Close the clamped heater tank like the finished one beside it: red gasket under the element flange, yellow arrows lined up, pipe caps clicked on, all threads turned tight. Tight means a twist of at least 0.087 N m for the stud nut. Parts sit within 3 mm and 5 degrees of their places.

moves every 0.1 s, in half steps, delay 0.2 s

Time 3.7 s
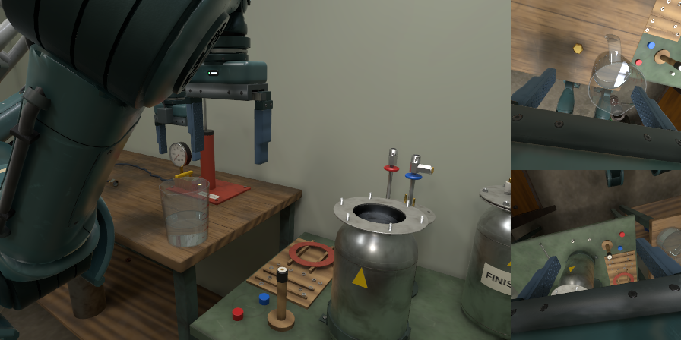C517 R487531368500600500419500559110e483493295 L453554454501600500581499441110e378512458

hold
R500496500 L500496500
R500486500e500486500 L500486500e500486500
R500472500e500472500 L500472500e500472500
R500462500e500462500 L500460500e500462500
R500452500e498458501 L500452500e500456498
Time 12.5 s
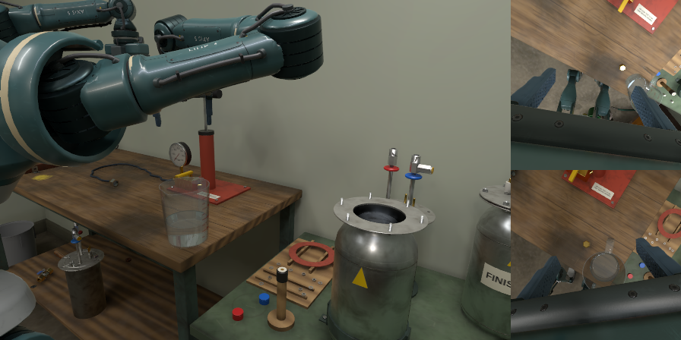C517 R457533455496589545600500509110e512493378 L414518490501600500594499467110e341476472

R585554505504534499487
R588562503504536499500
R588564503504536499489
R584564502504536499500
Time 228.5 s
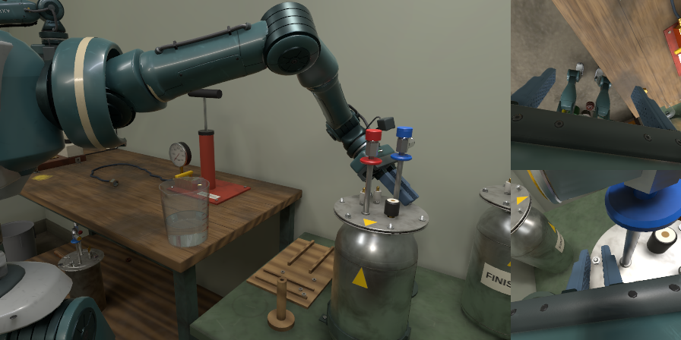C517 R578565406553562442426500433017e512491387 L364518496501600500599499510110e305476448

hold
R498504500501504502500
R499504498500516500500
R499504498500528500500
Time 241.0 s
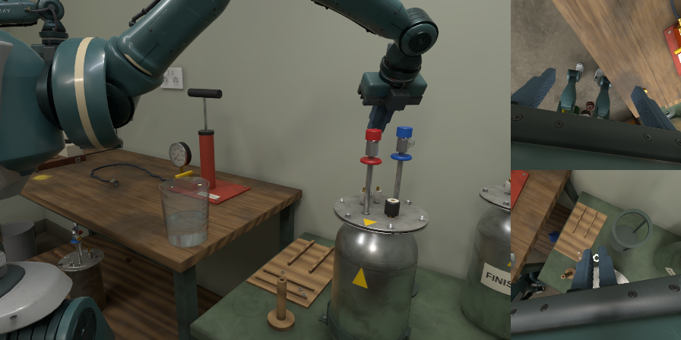C517 R566530428498584554600500504009e497463382 L364518496501600500599499510110e305476448

R562480427500538500500
R552504422500536498500
R543530420499532498500
R520558429
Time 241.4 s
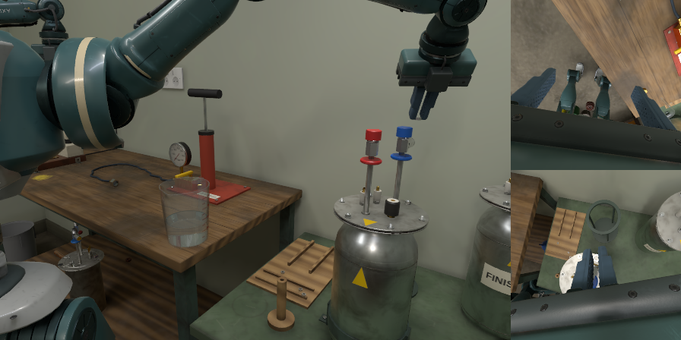C517 R580522413511584554598501479009e500467380 L364518496501600500599499510110e305476448

R498582442498502500500e507524471
R480598458500488500500e507528471
R468602469500480500500
R462600480500474502500
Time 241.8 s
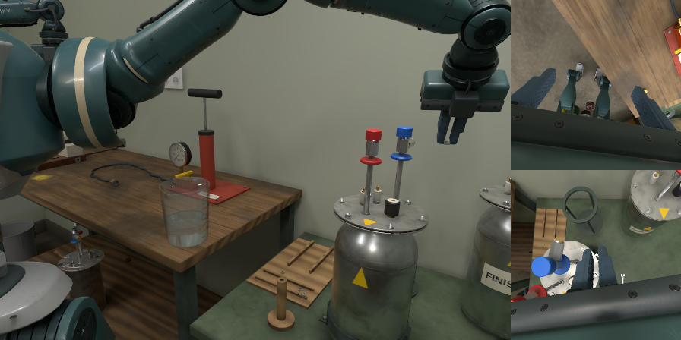C517 R585533397519584551594500466009e501472373 L364518496501600500599499510110e305476448

R462592486498472501500
R473574493498478500500
R484550496500486500500
R492526498500492502500
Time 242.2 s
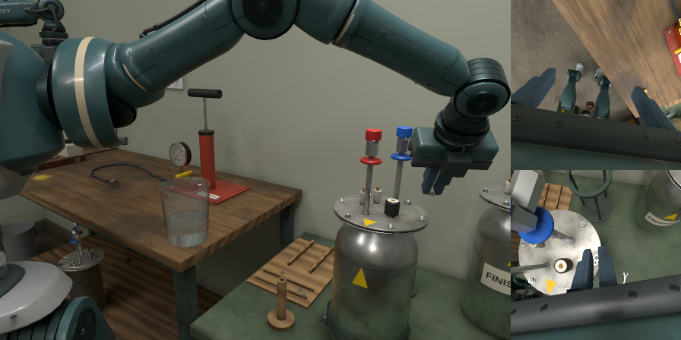C517 R578555392509584554598500483009e503481367 L364518496501600500599499510110e305476448

hold
hold
hold
hold
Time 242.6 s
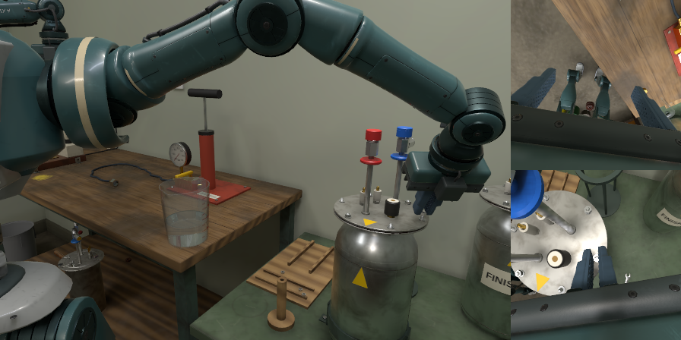C517 R576562391505584554599500490009e505485366 L364518496501600500599499510110e305476448

R500506500
R498512500
R498510500
hold
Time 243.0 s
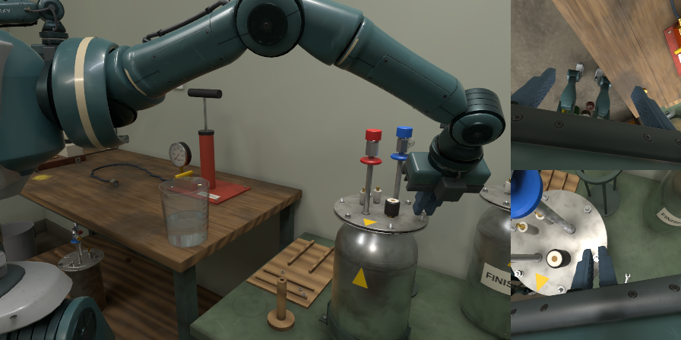C517 R576563391505584554599501490009e505485366 L364518496501600500599499510110e305476448

hold
R500506500500500500510
R500506500500500500505
hold
hold
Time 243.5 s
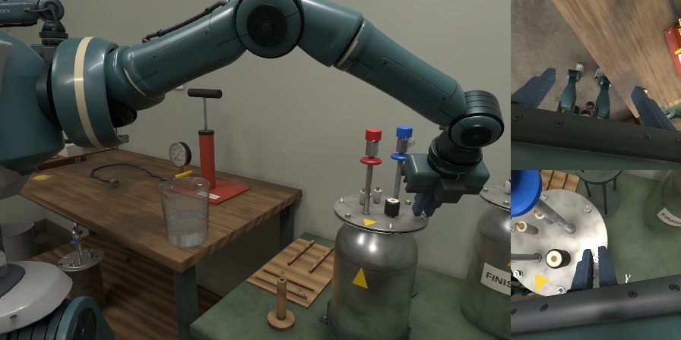C517 R576563391506584554599500489010e505485365 L364518496501600500599499510110e305476448

R503498505
R509496515
R506496518
R493496513
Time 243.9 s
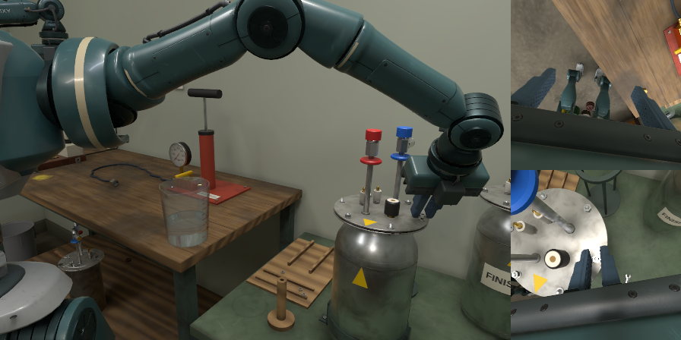C517 R576564392506584554599500489014e505486365 L364518496501600500599499510110e305476448

R484498492
R486498464
R498502458
R507506465
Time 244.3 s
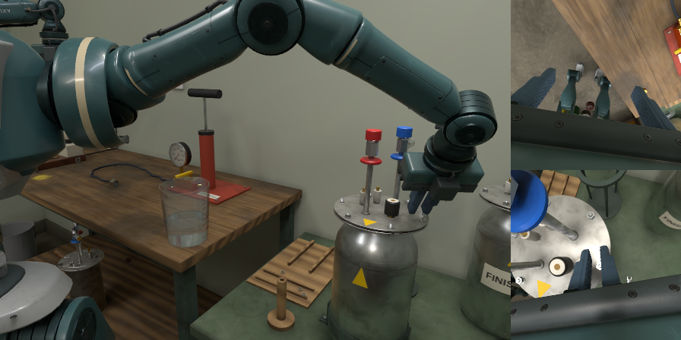C517 R575563393506584554599500489014e504484366 L364518496501600500599499510110e305476448

R514502501
R514502536498500500500
R501502544
R493506537
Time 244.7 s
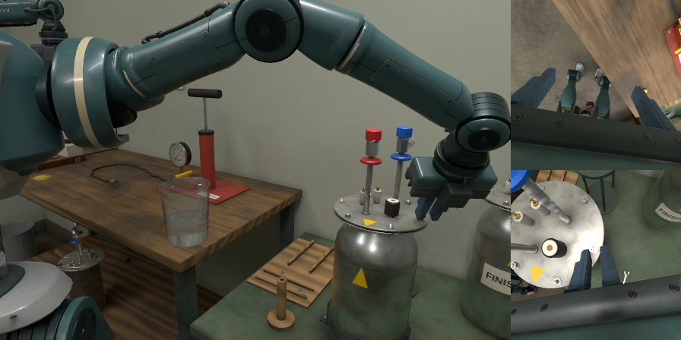C517 R576563388506583555599500489014e505487364 L364518495501600500599499510110e305476448

R487506501
R487498462
R497498454
R506504467
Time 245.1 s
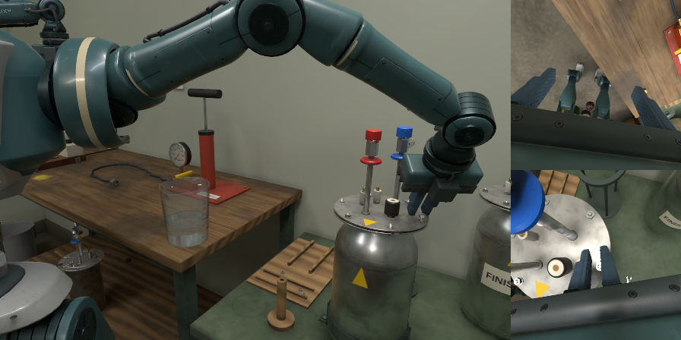C517 R575564394506584554599500489014e504484365 L364518496501600500599499510110e305476448

R514502503e513514514
R513502540e514502528
R503502546
R493506535
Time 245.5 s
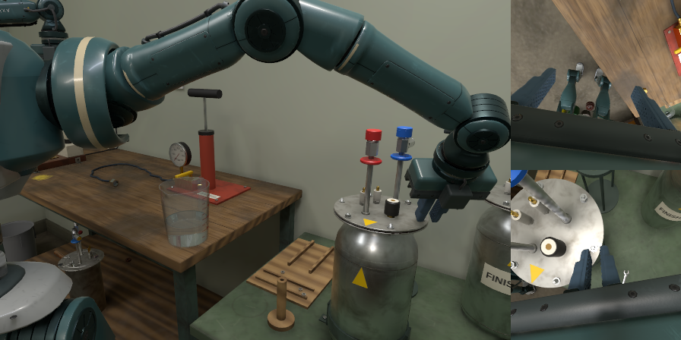C517 R576564388506584554599500489014e505487364 L364518496501600500599499510110e305476448

R487502495
R488496458
R496500451
R505500470
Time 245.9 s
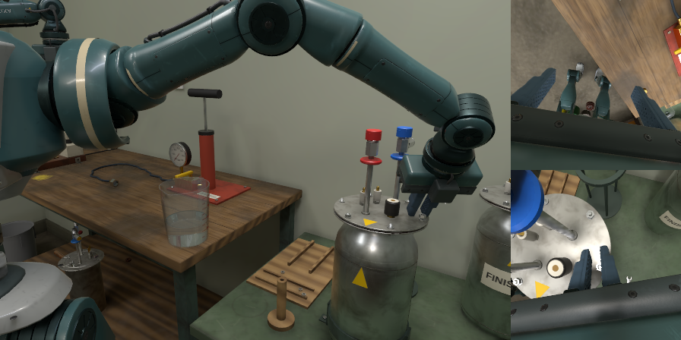C517 R575564394506584554599500489015e505484366 L364518496501600500599499510110e305476448

R515498506
R513502540
R501502546
R492506539
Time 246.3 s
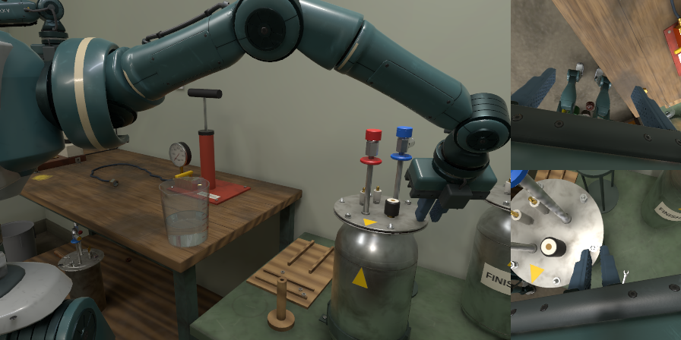C517 R576564388506584554599499489014e505487364 L364518496501600500599499510110e305476448

R488506499
R487498460
R495498453
R507498473
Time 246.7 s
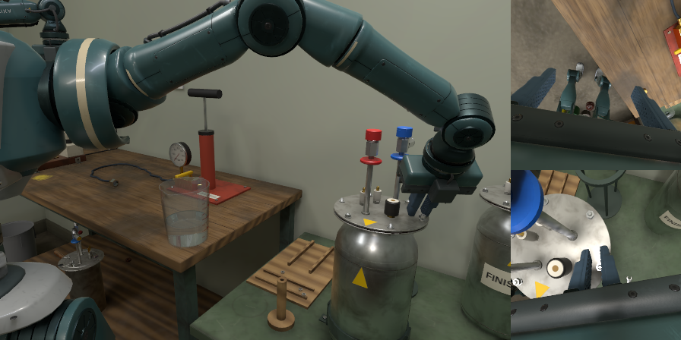C517 R575564394506584554599500489014e505484366 L364518496501600500599499510110e305476448

R515498506
R513502540
R501502546
R492506539
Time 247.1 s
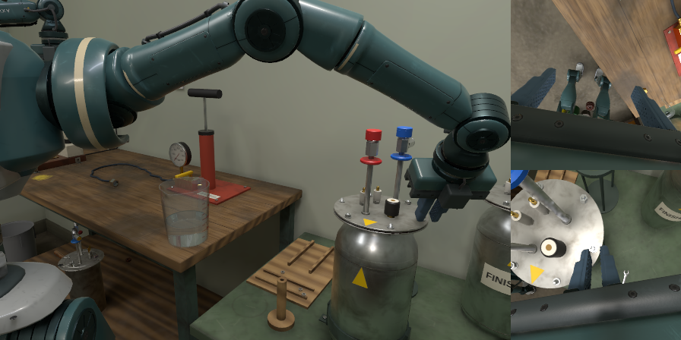C517 R576564388506584554599500489014e505487364 L364518496501600500599499510110e305476448

R488506499
R487498460e491492485
R496498451
R506500468
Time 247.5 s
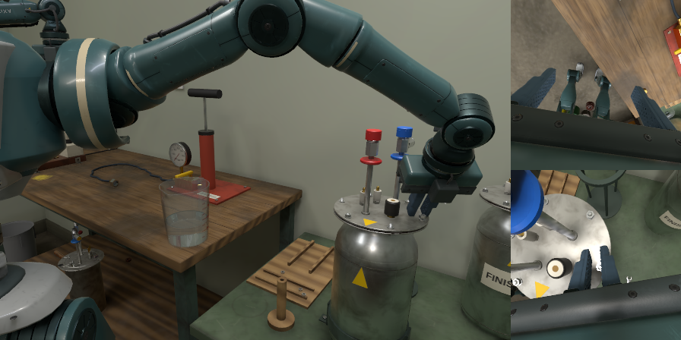C517 R575564394506584554599500489014e504485365 L364518496501600500599499510110e305476448

R515498506
R513500538
R508502543
R507506537
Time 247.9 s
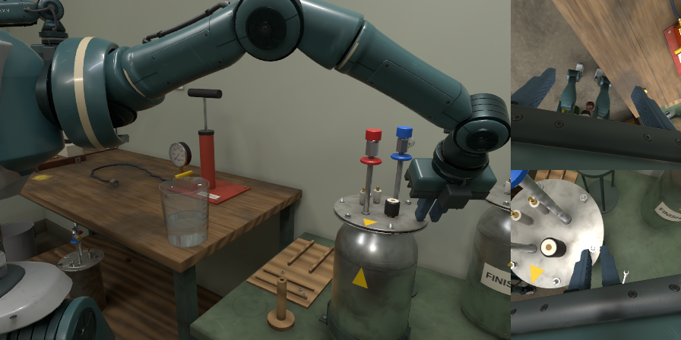C517 R576564388506584554599499489014e505486365 L364518496501600500599499510110e305476448

R507506512
hold
hold
hold
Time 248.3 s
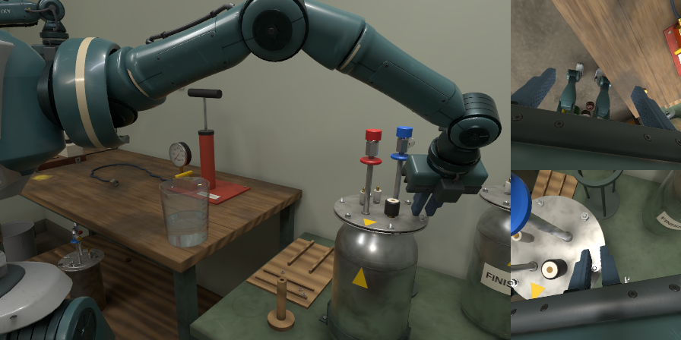C517 R577564394506584554599500489014e506486368 L364518496501600500599499510110e305476448

R491502502
R482500498
R484498473
R491498454
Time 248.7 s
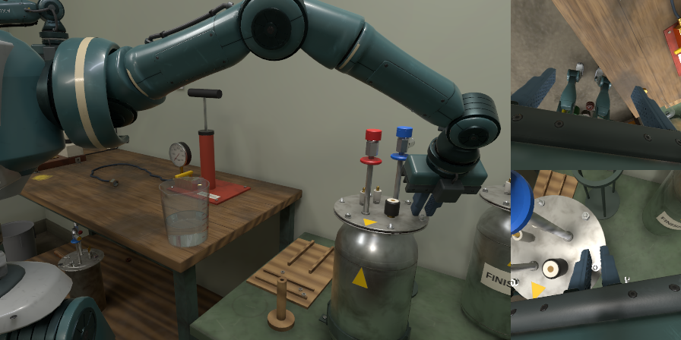C517 R576564394506584554599500489014e506485367 L364518496501600500599499510110e305476448

R502502459
R510500484
R513502524
R509502546
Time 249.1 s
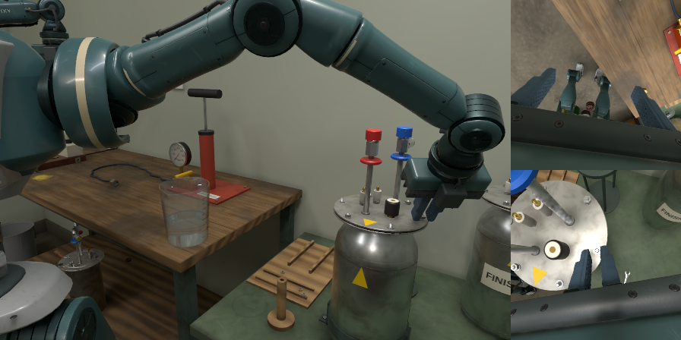C517 R575564388507584554599499489014e504485363 L364518496501600500599499510110e305476448

R498502541
R490506514
R485500478
R491498454
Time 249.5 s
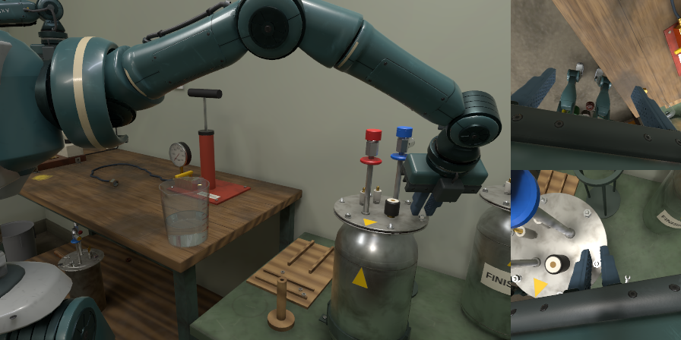C517 R576564394506584554599500489014e505486367 L364518496501600500599499510110e305476448

R502502459
R510500486
R513500524
R508502543
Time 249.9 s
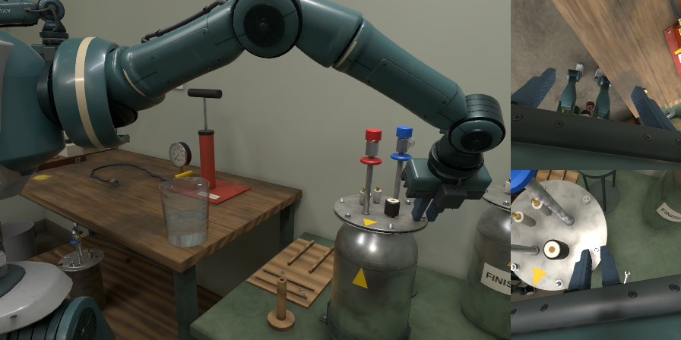C517 R575564388507584554599499489014e504486363 L364518496501600500599499510110e305476448

R496502540
R490508524
R488504483
R490498456e493498486
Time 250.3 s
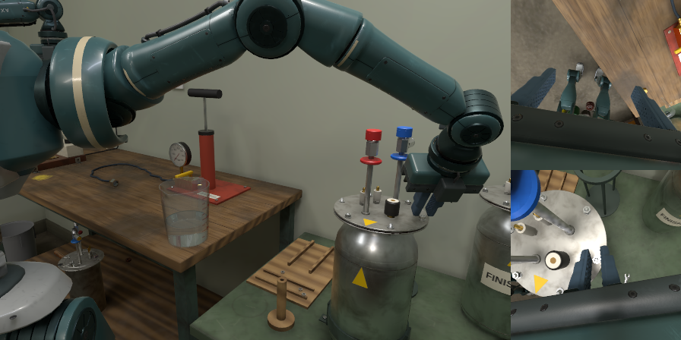C517 R576563393506584554599500489014e505485366 L364518495501600500599499510110e305476448

R500500459
R510500486
R515500522
R510500544
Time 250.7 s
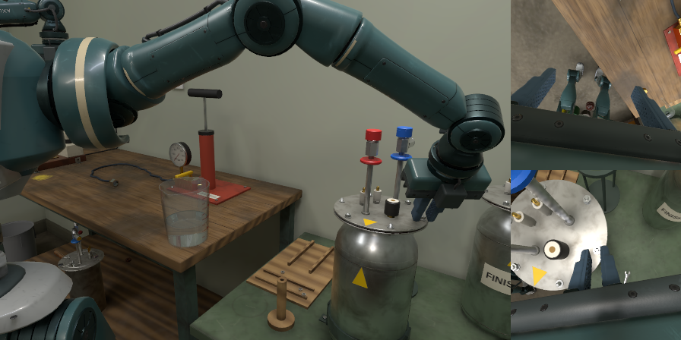C517 R575564388507584554599499489014e504485364 L364518496501600500599499510110e305476448

R496502540
R487508526
R487506486
R492498457
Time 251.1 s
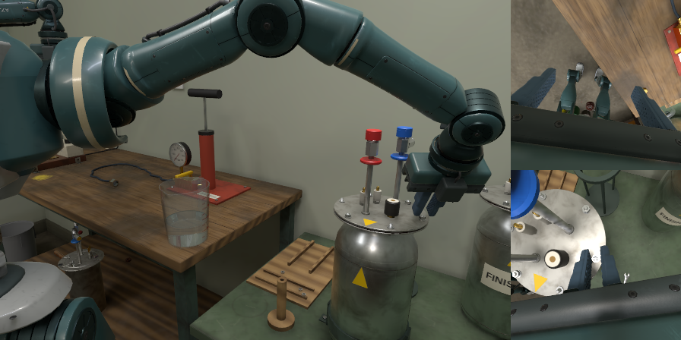C517 R576563393506584554599500489014e505485367 L364518495501600500599499510110e305476448

R502498459
R510500484
R513500522
R508502543
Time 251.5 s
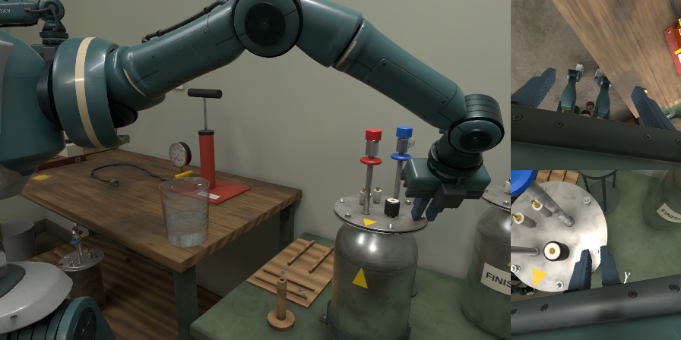C517 R575564388507584554599499489014e504485364 L364518496501600500599499510110e305476448

R497502538
R490508522
R488504483
R490496456
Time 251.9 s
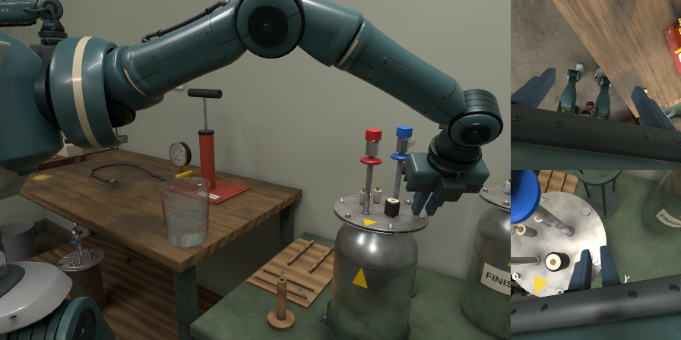C517 R576563393506584554599500489014e505485366 L364518495501600500599499510110e305476448

R501498461
R511500488
R515502522
R508502541
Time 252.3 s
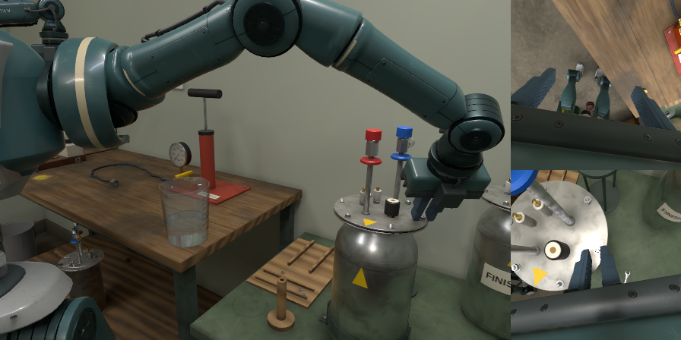C517 R575564388507584554599499489014e504485363 L364518496501600500599499510110e305476448

R497502538
R489506526
R490502506
hold
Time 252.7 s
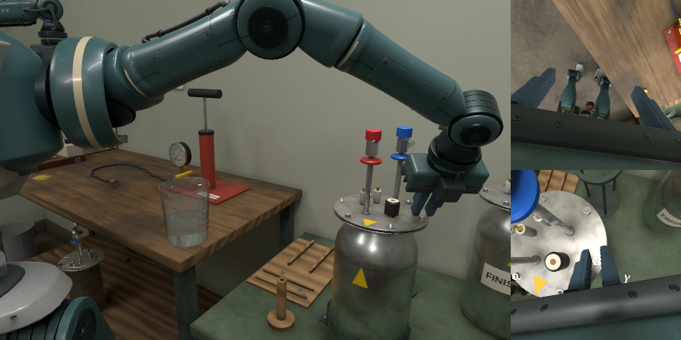C517 R576564393506584554599500490014e505486366 L364518495501600500599499510110e305476448

hold
hold
R498500477
R496500458e497504487
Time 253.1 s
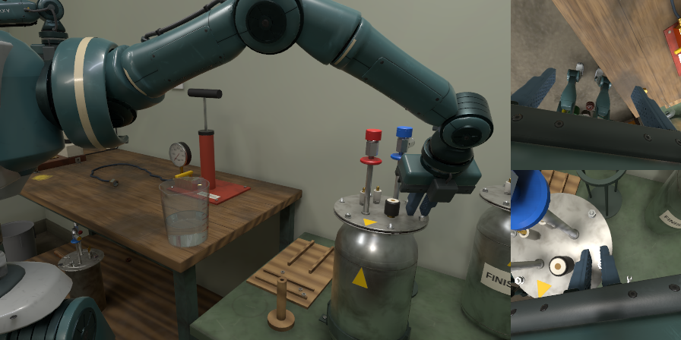C517 R575564394506584554599500489014e504484366 L364518496501600500599499510110e305476448

R504500458e503510497
R510500484
R513500522
R508502541
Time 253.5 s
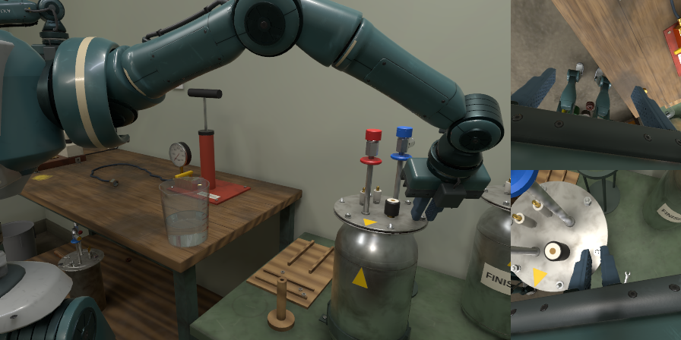C517 R575564388506584554599499489014e504485364 L364518496501600500599499510110e305476448

R495502536
R488506524
R487504484
R492498459
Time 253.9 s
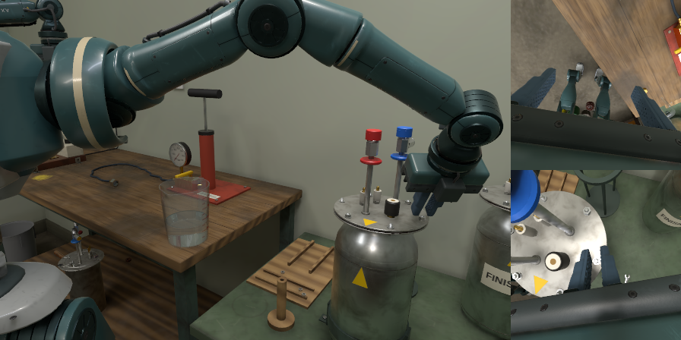C517 R576563393506584554599500489014e505485367 L364518495501600500599499510110e305476448

R502500459
R510500484
R515500522
R508502541
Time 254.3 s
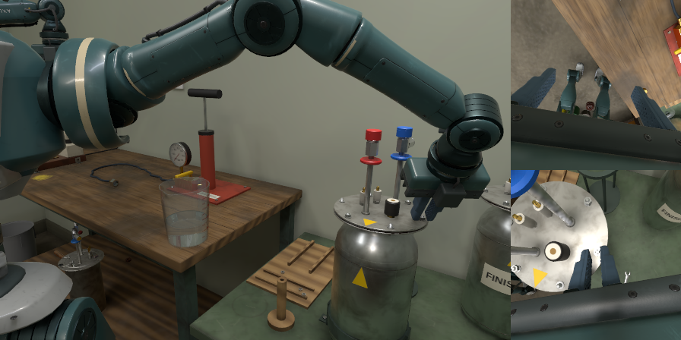C517 R575564388507584554599499489014e504485364 L364518496501600500599499510110e305476448

R495502536
R489508520
R488502483
R492496457
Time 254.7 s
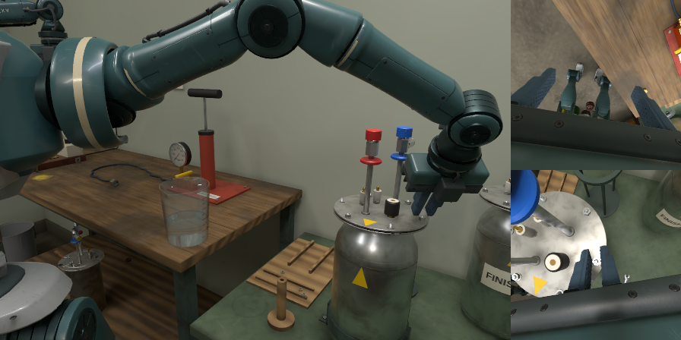C517 R576564393506584554599500489014e505485367 L364518496501600500599499510110e305476448

R501500461
R512500478
R514498518
R506502541
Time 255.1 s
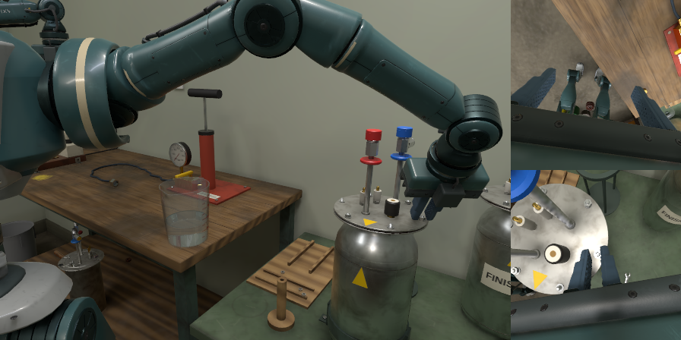C517 R575564389507584554599499489014e504486364 L364518496501600500599499510110e305476448

R493502535
R485506525
R486508490
R494500459
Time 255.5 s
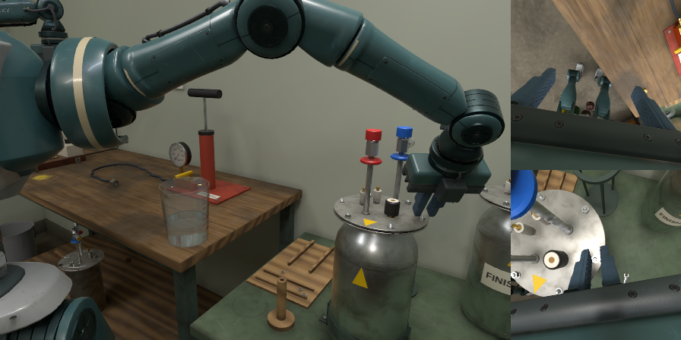C517 R576563392507584554599499489014e505485366 L364518495501600500599499510110e305476448

R504498460
R512502470
R512500511
R506500541e510494525
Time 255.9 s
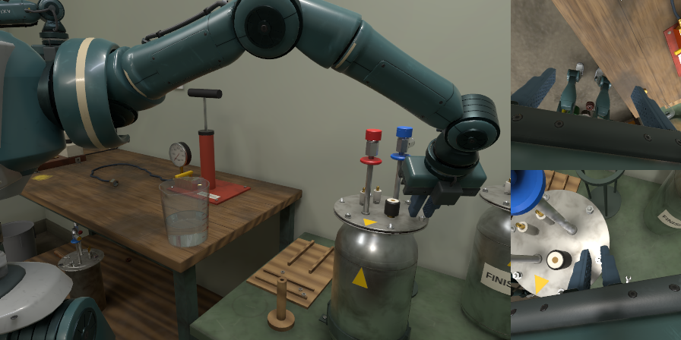C517 R575564390506584554599499490014e504486364 L364518496501600500599499510110e305476448

R495500538e503484519
R485506525
R488504483
R492498457
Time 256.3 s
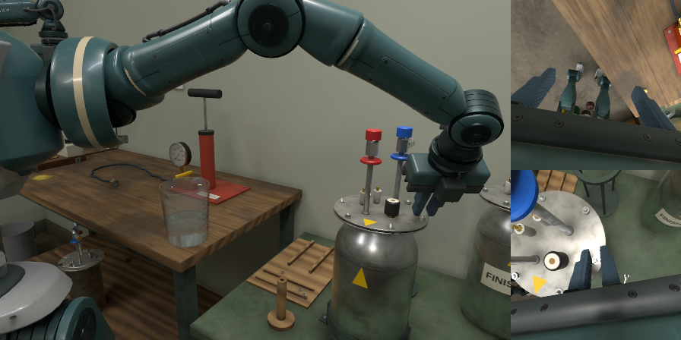C517 R576563393506584554599500489014e505485367 L364518495501600500599499510110e305475448

R504500460
R512504470
R513500514
R508500541
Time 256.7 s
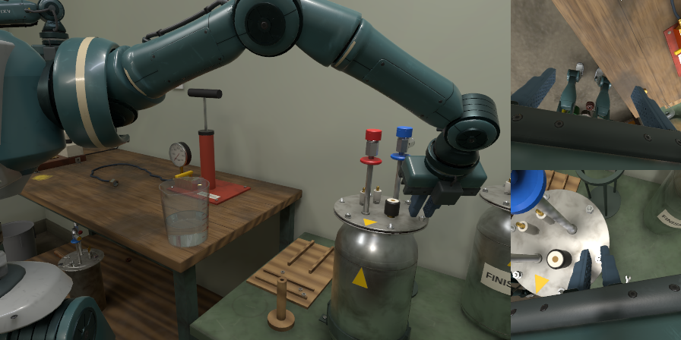C517 R575564390506584554599499490014e504485364 L364518496501600500599499510110e305476448

R495500538
R487506526
R493504496502500500503
R501498478500500500503
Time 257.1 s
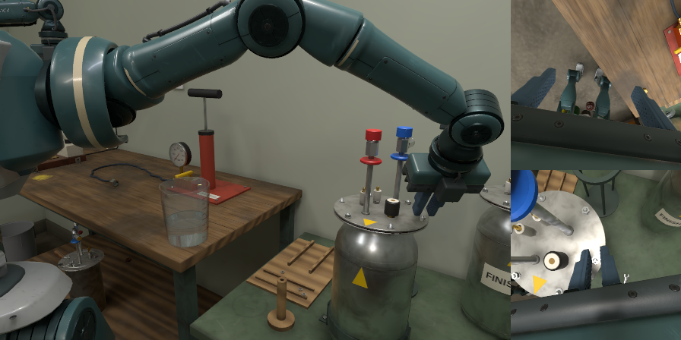C517 R576563393506584554599500489014e505485367 L364518496501600500599499510110e305476448

R504500483500500500500
hold
hold
hold
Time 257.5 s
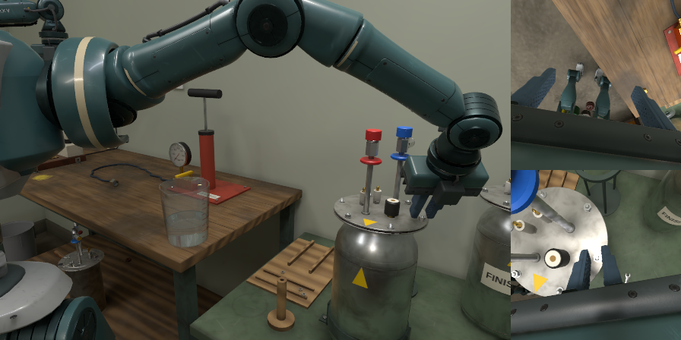C517 R576564391506584554599500489017e505485365 L364518496501600500599499510110e305476448

hold
hold
R500500500500512500500
R500500498500522500500
R500498498500526500500
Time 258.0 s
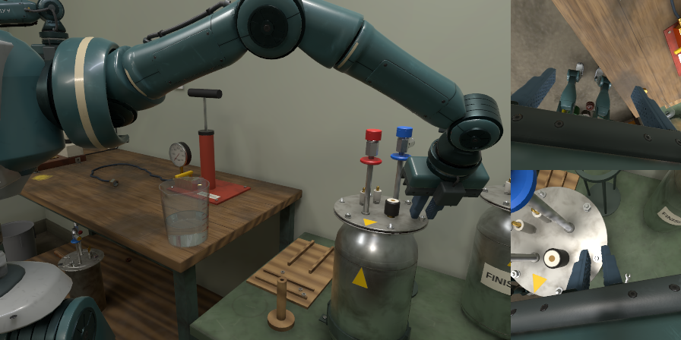C517 R576564391506584554599500488017e505486365 L364518496501600500599499510110e305476448

R500498498500522498500
R500500500500514498500
hold
hold
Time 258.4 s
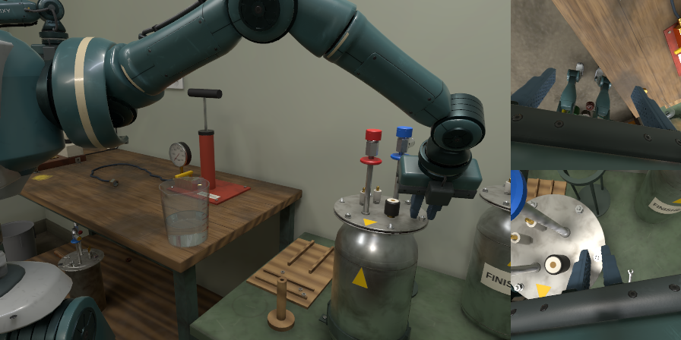C517 R576564391516584552596500472017e502481364 L364518496501600500599499510110e305476448

R500500500500498502483
hold
R500500500500500500500
hold
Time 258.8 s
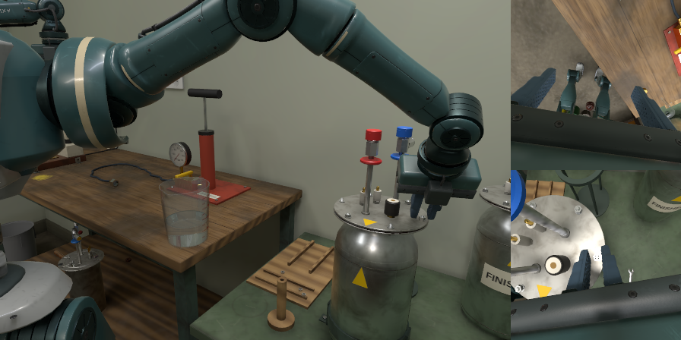C517 R576564391515584552596500471013e502480364 L364518496501600500599499510110e305476448

R500502500500502500500
R500502500500512500500
R500502500500524500500
R502502500500530500500
